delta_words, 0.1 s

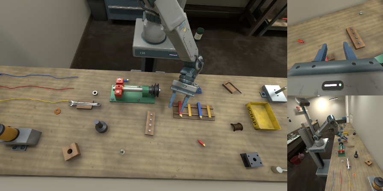R 177 565 246, -30 55 -78, -94 -1 35, 46. Camera 658, 3 88 48, 100 -4 0

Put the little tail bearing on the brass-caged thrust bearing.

R left 43 down 8 near 37 tipaway 0
